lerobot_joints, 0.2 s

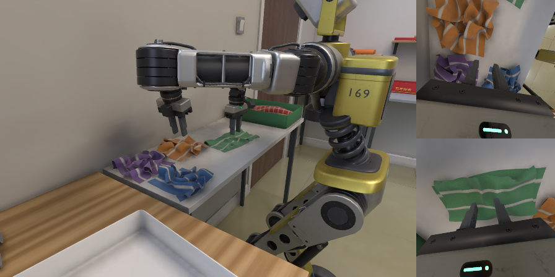R joints 85 35 -102 108 -99 78 -105, 398 -115 48, 0 -1 -100, 1 100 -1, 37. L joints 95 56 -102 106 -80 71 -40, 433 200 124, 1 -24 -97, -100 -3 0, 31. Torso joints 338. Base. Camera -150 805 413, 57 -74 -35, -79 -61 1
{"right_j1.pos": 84.7, "right_j2.pos": 35.3, "right_j3.pos": -102.0, "right_j4.pos": 108.0, "right_j5.pos": -99.0, "right_j6.pos": 77.5, "right_j7.pos": -105.0, "right_grip.pos": 34, "left_j1.pos": 95.4, "left_j2.pos": 55.6, "left_j3.pos": -101.7, "left_j4.pos": 106.3, "left_j5.pos": -80.1, "left_j6.pos": 71.5, "left_j7.pos": -40.1, "left_grip.pos": 28, "t1.pos": 338.1, "forward.pos": 0.0, "left.pos": 0.0, "turn_left.pos": 0.0}

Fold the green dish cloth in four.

{"right_j1.pos": 85.8, "right_j2.pos": 29.7, "right_j3.pos": -100.0, "right_j4.pos": 105.9, "right_j5.pos": -96.8, "right_j6.pos": 79.7, "right_j7.pos": -102.1, "right_grip.pos": 31, "left_j1.pos": 95.4, "left_j2.pos": 55.6, "left_j3.pos": -101.7, "left_j4.pos": 106.3, "left_j5.pos": -80.1, "left_j6.pos": 71.5, "left_j7.pos": -40.1, "left_grip.pos": 28, "t1.pos": 338.0, "forward.pos": 0.0, "left.pos": 0.0, "turn_left.pos": 0.0}
